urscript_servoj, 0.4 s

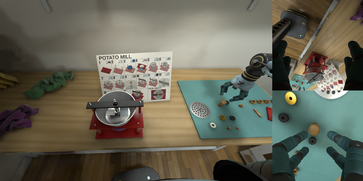R joints 91 85 -99 73 -86 82 146, 410 -593 937, 0 2 -100, 93 36 1, 36, tips 19 -26 131, 19 26 131, -19 26 131, -19 -27 131. L joints 91 116 -58 112 -62 115 28, 248 472 1162, 9 -22 -97, 93 36 0, 112, tips 19 66 131, 19 -66 131, -19 -66 131, -19 66 131. Torso joints 713. Base. Camera 128 -13 1410, 64 -11 -76, -16 -99 0
servoj([1.5914, 1.4903, -1.7334, 1.2817, -1.5083, 1.4375, 2.5551]) # right
rq_move(173) # right
set_thumb([0.019, -0.026, 0.131]) # right
set_index([0.019, 0.026, 0.131]) # right
set_middle([-0.019, 0.026, 0.131]) # right
set_ring([-0.019, -0.027, 0.131]) # right
servoj([1.5952, 2.0288, -1.0093, 1.9621, -1.0865, 2.0100, 0.4858]) # left
rq_move(0) # left
set_thumb([0.019, 0.066, 0.131]) # left
set_index([0.019, -0.066, 0.131]) # left
set_middle([-0.019, -0.066, 0.131]) # left
set_ring([-0.019, 0.066, 0.131]) # left
set_torso([0.713])
set_base([0.000, 0.000, 0.0000])

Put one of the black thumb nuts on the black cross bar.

servoj([1.5123, 1.3524, -1.8410, 0.9166, -1.3725, 1.2998, 2.5491]) # right
rq_move(174) # right
set_index([0.019, 0.026, 0.132]) # right
set_middle([-0.019, 0.027, 0.131]) # right
servoj([1.6221, 2.0314, -1.0371, 1.9705, -1.0968, 2.0106, 0.4855]) # left
set_torso([0.717])
set_base([0.000, 0.000, 0.0001])
